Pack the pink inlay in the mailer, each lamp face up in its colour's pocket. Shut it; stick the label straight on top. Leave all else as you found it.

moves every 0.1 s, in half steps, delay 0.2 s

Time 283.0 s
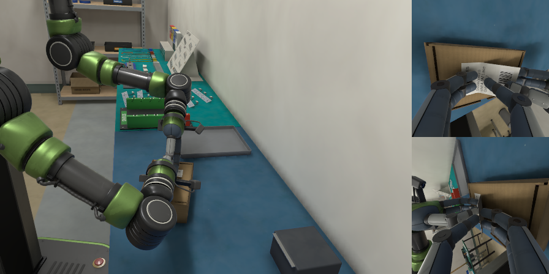C526 R485610420501550587499587450004t500489645i512511646m488509645e414549376 L485614434499591458497458409012t500515646i512487646m488486646e404551490

Rm500508502 Li500493502m500494502
Rt500498501m500506501
Li500493503m500493502
hold
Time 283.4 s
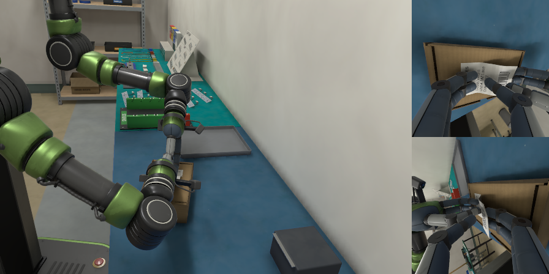C526 R485610420501550587499587450016t500484645i512517647m488518646e414549376 L485614434499591458497458409012t500516646i512487646m488486647e404551490

Rm500499500 Li500492503
R500500500m500496500
hold
hold
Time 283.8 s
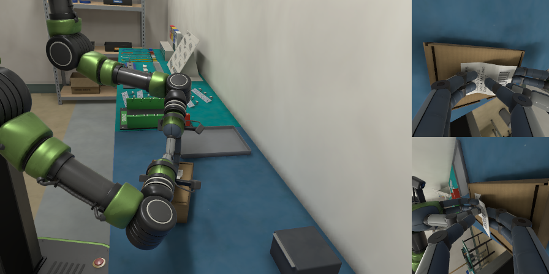C526 R485610420501550587499587450018t500483646i512516647m488519647e414549376 L485614434499591458497458409013t500516646i512487646m488486647e404551490

hold
Li500491503
R500500497
R500500494
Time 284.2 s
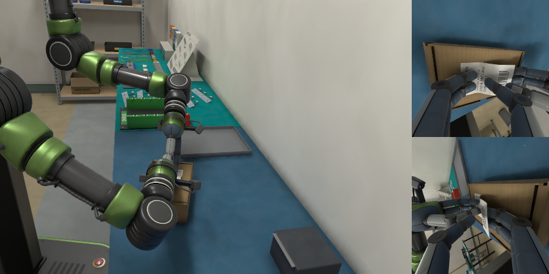C526 R485610420501550587499587450016t500483646i512516647m488517647e414549376 L485614434500591458497458409013t500516646i512487646m488486647e404551490

R500500492
R500498489 Lm500493502
R499498486
R499498480i500499499 L497508497i500490503
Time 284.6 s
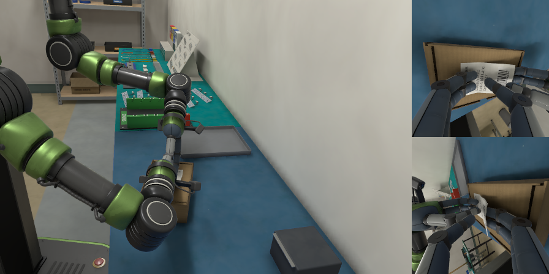C526 R485610419501550587499587450017t500483646i512517647m488517647e414549376 L485614434499591458497458409013t500516646i512486646m488486647e404551490

R500496473499502499500 L495508493
R499494456497506497500i500498498 L495508487
R499488436494510497500 L496508483i500489503
R496478410490518499500i500498498 L496508478
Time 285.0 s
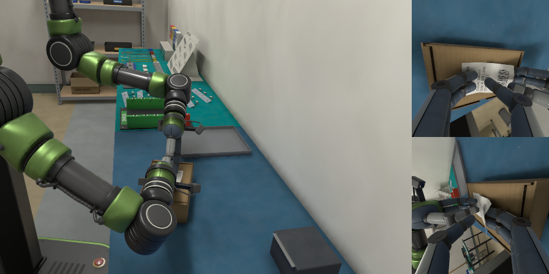C526 R485610416502550586499586450017t500483646i512517648m488516647e414549375 L485614433499591458497458410012t500516646i512487646m488486646e404551490

R491468391486522501500i500501500 L494510471
R492454379485528502500i500501501 L496510463499500501500
R492446376483528501500 L494510459i500492503
R492444387486526501500 L494510456m500496502
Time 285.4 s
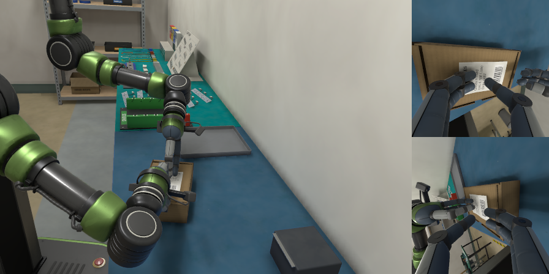C526 R485606400511556582494583445016t500483646i512516646m488516647e407550374 L485613429500591458497458409015t500516646i512484646m488484647e404551489

R493448404486522501500 L494512456i500493503
R493464437 L494514456m500497502
R497478465494508500500 L494514456i500494503m500498502
L494512456i500494503
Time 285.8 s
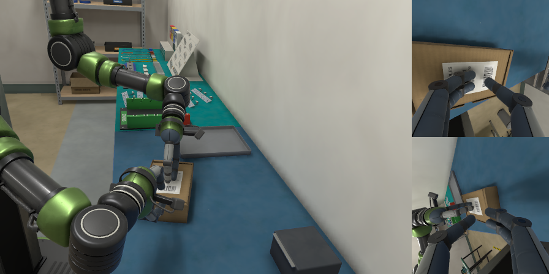C526 R484598384521562576486579440016t500483646i512516647m488516647e401551375 L485613423500591458497458409015t500516646i512484646m488484647e406551488

L494510459
L494510465i500494504
L494510471
L495510479m500497501
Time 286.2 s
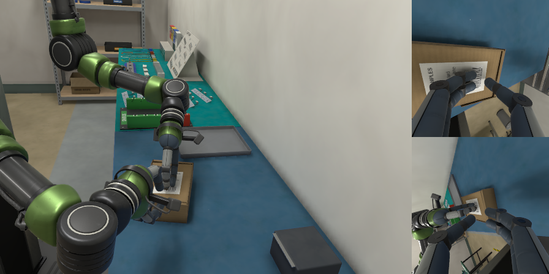C526 R484597383522562575485578439016t500483646i512516647m488516647e400551375 L485613418500591458497458409014t500516646i512485646m488485647e407551488

Li500493503
hold
hold
hold
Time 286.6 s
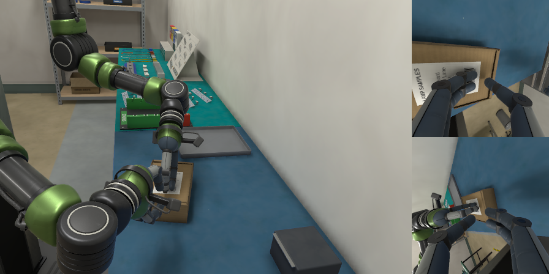C526 R484597383522562575485578439016t500483646i512516647m488516647e400551375 L485613415500591458497458409013t500516646i512486647m488485647e408551487

L496496513i500492502
L496484531
L499480567
L500482595m500500499
L502494602i500502499m500502499
L498508591i500506498m500503499
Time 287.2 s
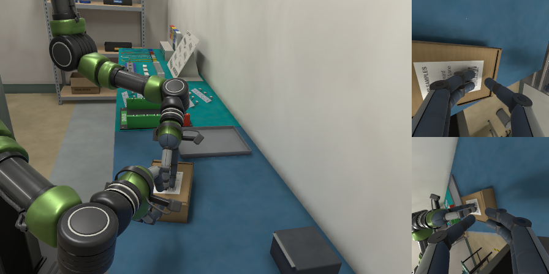C526 R484597382522562575485578439016t500483646i512516647m488516647e400551375 L485612420499591457497457410018t500516646i512480649m488483648e405551488

L499520564
L499524540
L499520518i500502499
hold
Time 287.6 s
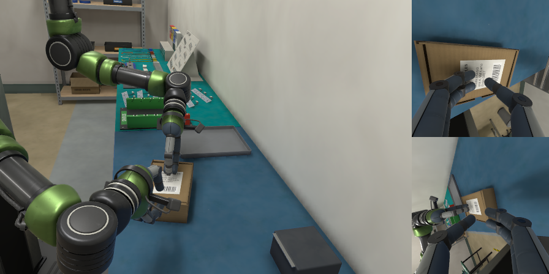C526 R484597383522562575485578439016t500483646i512516647m488516647e400551376 L485613433499590457497457410014t500516646i512484647m488485647e403551490

L499506504
Li500496502m500497501
Li500495502m500496501
Li500494503m500495502
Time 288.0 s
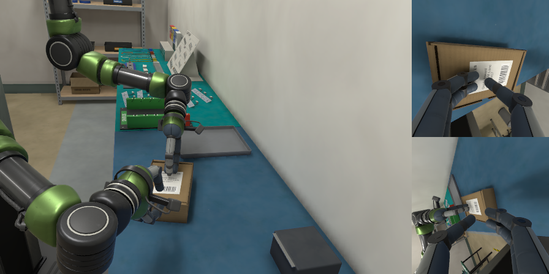C526 R484597382522562575485578439016t500483646i512516647m488516647e400551375 L485614435499590457497457410009t500516646i512490645m488489645e404551490

Rt500497500i500503500m500503500 L499498501t500503500i500489503m500490502
Rt500488500i500512500m500512500 L499466507t500512500i500478503m500479502
Rt500486500i500514500m500514500 L499428516t500515500i500471502m500472501
L500396538i500472500m500476500
L500380559i500491499m500493499
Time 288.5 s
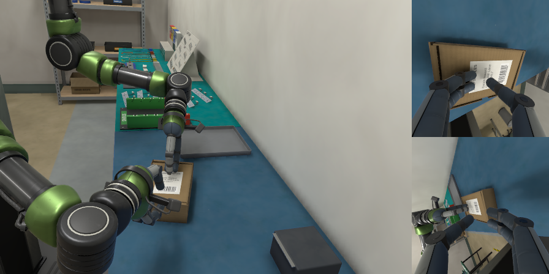C526 R484597382522562575485578439033t500474646i512525647m488525647e400551375 L485610436499590457497457410034t500525646i512474648m488473647e403551490

L499390575i500503499m500503500
L499410578i500508500m500507500
L498444558i500506500
L499472534
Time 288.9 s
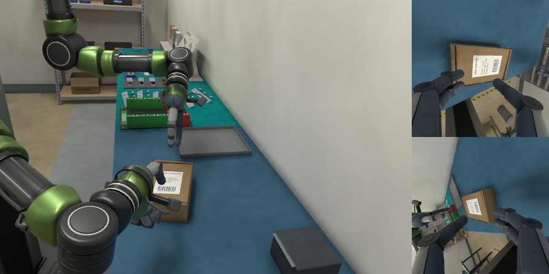C526 R484597382522562575485578439045t500469646i512530647m488530647e400551376 L485595444499590457497457410049t500531646i512465647m488466647e400551491

hold
hold
L499498501
hold
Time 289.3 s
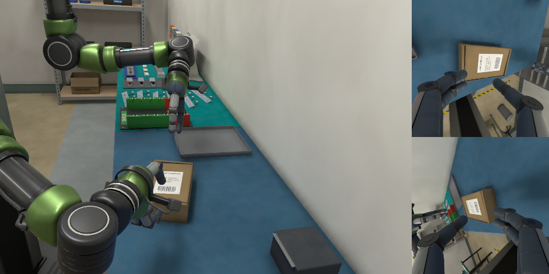C526 R484597382522562575485578439045t500468646i512531647m488531647e400551376 L485590450499590457497457410045t500531646i512469647m488469647e400551491

hold
hold
hold
hold
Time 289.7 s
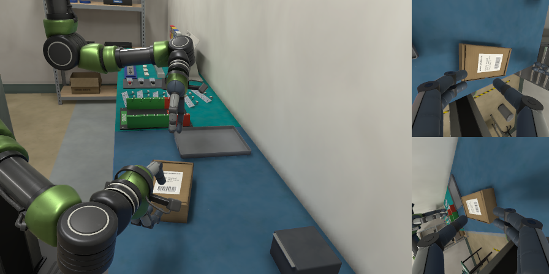C526 R484597382522562575485578439045t500468646i512531647m488531647e400551376 L485590450499590457497457410045t500531646i512469647m488469647e400551491

hold
hold
hold
hold
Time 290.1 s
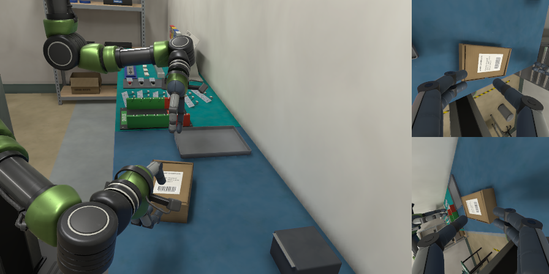C526 R484597382522562575485578439045t500468646i512531647m488531647e400551376 L486590450499590457497457410045t500531646i512469647m488469647e400551491

done
